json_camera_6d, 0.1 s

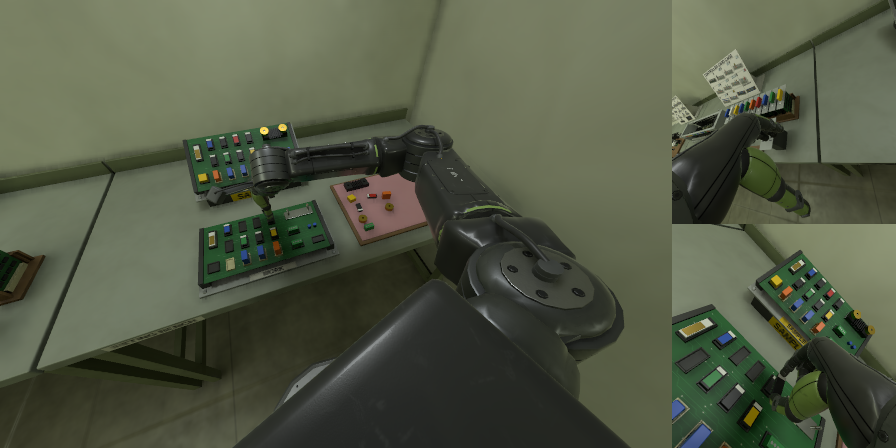R -190 -38 603, -1 62 78, -55 -66 51, 16, tips 15 25 124, 15 67 125, 7 45 63, -10 43 56, -22 42 51. L -552 139 221, 1 64 77, 74 51 -43, 96, tips 15 12 123, 21 -106 124, 4 -106 125, -13 -107 122, -28 -104 102. Base. Head -36 51. Camera 522, 0 -63 -77
{"right": {"position": [-0.190, -0.038, 0.603], "rotation": [-0.833, 0.426, -0.352, -0.552, -0.657, 0.513], "gripper": 0.016, "thumb": [0.015, 0.025, 0.124], "index": [0.015, 0.067, 0.125], "middle": [0.007, 0.045, 0.063], "ring": [-0.010, 0.043, 0.056], "little": [-0.022, 0.042, 0.051]}, "left": {"position": [-0.552, 0.139, 0.221], "rotation": [0.670, -0.576, 0.469, 0.743, 0.515, -0.428], "gripper": 0.096, "thumb": [0.015, 0.012, 0.123], "index": [0.021, -0.106, 0.124], "middle": [0.004, -0.106, 0.125], "ring": [-0.013, -0.107, 0.122], "little": [-0.028, -0.104, 0.102]}, "base": [0.000, 0.000, 0.000], "head": [-0.637, 0.884]}

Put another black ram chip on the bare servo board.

{"right": {"position": [-0.247, -0.026, 0.603], "rotation": [-0.913, 0.317, -0.256, -0.407, -0.723, 0.558], "gripper": 0.001, "thumb": [0.015, 0.033, 0.123], "index": [0.016, 0.059, 0.123], "middle": [0.007, 0.045, 0.063], "ring": [-0.011, 0.043, 0.056], "little": [-0.021, 0.041, 0.052]}, "left": {"position": [-0.552, 0.139, 0.221], "rotation": [0.670, -0.576, 0.469, 0.743, 0.515, -0.428], "gripper": 0.096, "thumb": [0.015, 0.012, 0.123], "index": [0.021, -0.106, 0.124], "middle": [0.004, -0.106, 0.125], "ring": [-0.013, -0.107, 0.122], "little": [-0.028, -0.104, 0.102]}, "base": [0.000, 0.000, 0.000], "head": [-0.636, 0.884]}
